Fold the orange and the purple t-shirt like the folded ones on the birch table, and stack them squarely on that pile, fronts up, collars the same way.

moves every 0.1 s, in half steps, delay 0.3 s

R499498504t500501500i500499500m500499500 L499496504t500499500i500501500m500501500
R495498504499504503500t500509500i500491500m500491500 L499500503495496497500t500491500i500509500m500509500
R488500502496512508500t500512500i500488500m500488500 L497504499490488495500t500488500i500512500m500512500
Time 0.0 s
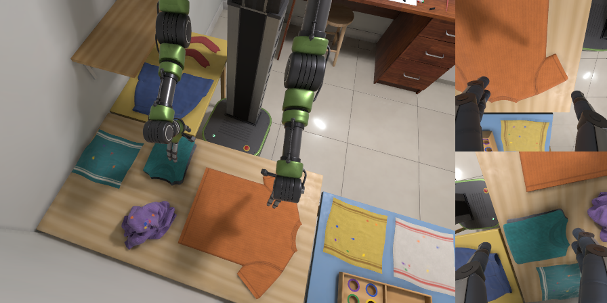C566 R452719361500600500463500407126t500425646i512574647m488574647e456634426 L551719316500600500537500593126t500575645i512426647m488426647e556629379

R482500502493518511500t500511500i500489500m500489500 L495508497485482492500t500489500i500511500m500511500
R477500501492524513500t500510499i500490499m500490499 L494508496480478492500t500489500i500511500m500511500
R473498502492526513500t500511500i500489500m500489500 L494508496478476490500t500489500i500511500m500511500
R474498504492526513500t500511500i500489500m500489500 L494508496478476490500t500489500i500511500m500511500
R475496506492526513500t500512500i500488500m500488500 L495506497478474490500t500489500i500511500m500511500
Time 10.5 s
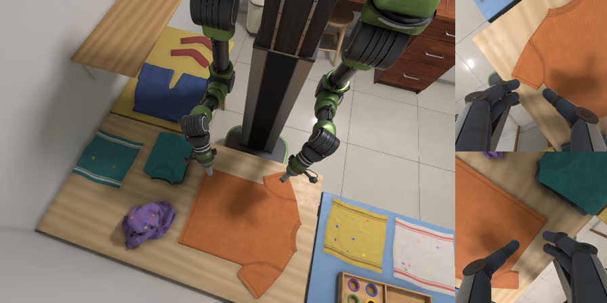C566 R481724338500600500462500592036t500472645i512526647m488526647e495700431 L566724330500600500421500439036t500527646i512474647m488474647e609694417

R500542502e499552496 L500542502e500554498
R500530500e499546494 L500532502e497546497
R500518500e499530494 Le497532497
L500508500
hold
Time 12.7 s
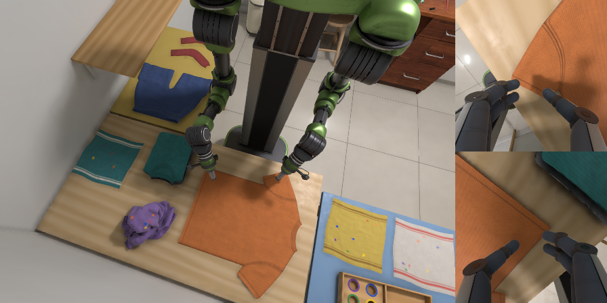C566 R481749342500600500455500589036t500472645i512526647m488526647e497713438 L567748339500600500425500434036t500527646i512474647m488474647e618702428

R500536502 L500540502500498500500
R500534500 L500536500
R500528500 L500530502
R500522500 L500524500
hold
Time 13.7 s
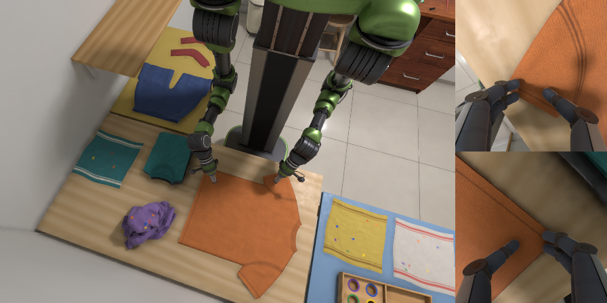C566 R481762342500600500453500588036t500472645i512526647m488526647e498713440 L567762341500600500427500432036t500527646i512474647m488474647e620701429

R500500500 L500502500
R500504500 L500504500
R500506500 L500506500
R500506500 L500506502
R500506502 L500506502
R500506502 L500506502
R500508502 L500506500
R500508500 L500506500
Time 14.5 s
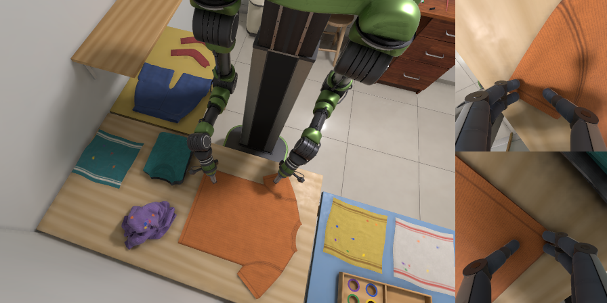C566 R481763342500600500453500588036t500472645i512526647m488526647e498713440 L567763340500600500427500432036t500527646i512474647m488474647e620701429

R500508500
R500508500 L500506500
hold
R500506502
Lt500501500
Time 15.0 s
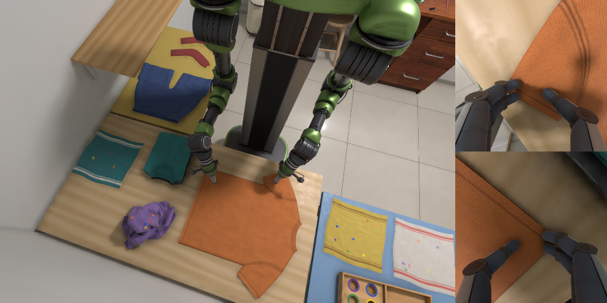C566 R481764342500600500453500588036t500472645i512526646m488526647e498713440 L567764341500600500427500432036t500527646i512474647m488474647e620701428

R500504500
hold
Lt500501500
hold
Ri500500501
Rt500504500i500497500m500496500 Lt500496500i500504500m500504500
R502506500i500496500m500495500 L498504499t500495500i500505500m500505500
R501506498t500505500i500495500
R503504495t500505500i500496500m500495500 L495504497t500495500i500505500m500504500
Ri500496500m500496500 L495504497t500495500i500505500m500504500
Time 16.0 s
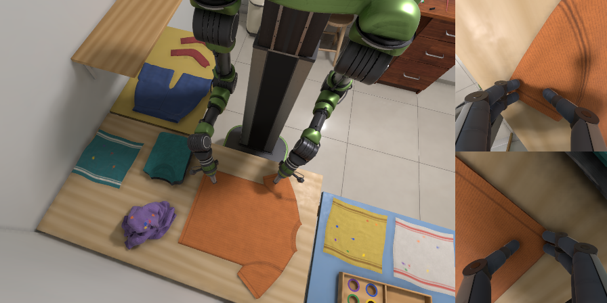C566 R481764342500600500453500588036t500473645i512526646m488526646e498713440 L567764341500600500427500432036t500527645i512474647m488474646e620701428

R503506495t500504500i500496500m500496500 L495506497t500495500i500505500m500504500
Rt500504500i500496500m500496500 L497506497t500495500i500505500m500504500
R503506495t500504500i500496500m500496500 L497504497t500495500i500505500m500504500
Rt500504500m500496500 L497506497t500495500i500504500m500504500
R503504495t500504500i500497500m500496500 L495506497t500495500i500504500m500504500
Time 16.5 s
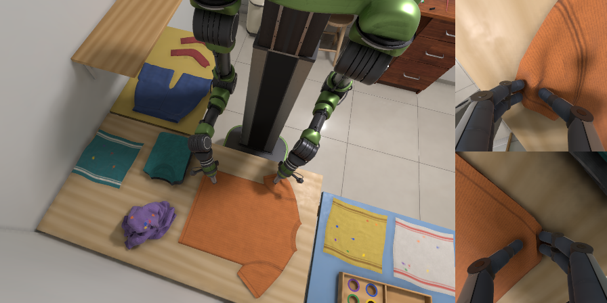C566 R482764341500600500453500588024t500479645i512520646m488519646e497713439 L566764340500600500427500432022t500520645i512481646m488480646e620702427

R503506495t500504500i500497500m500496500 L495506497t500495500i500504500m500504500
Rt500504501i500497501m500496501 L497504497t500495500i500504500
R503506497t500504501i500497501m500496501 L497504497t500495500i500504500m500503500
R501506498t500504500i500497500m500495500 L497506497t500495500i500504500m500503501
R501506498t500505500i500496500m500494500 Lt500495500i500504500m500504501
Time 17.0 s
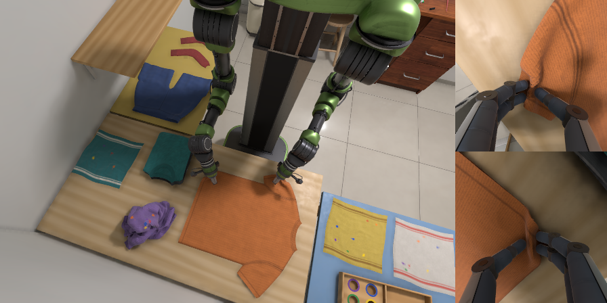C566 R482765340500600500453500588013t500484645i512515646m488514646e497713438 L565764339500600500427500432010t500514645i512487646m488486646e620703426

R501506498t500505500i500496500m500494500 L498506499t500495500i500504500m500504500
Rt500505500i500496501m500495500 Lt500495500i500505500m500505500
Rt500505500i500496501m500494500 Lt500499500i500505500m500505500
Rt500500499i500495500m500493499 Li500506500m500505500
Rt500500499i500493499m500498499 L500506502i500501499m500506499
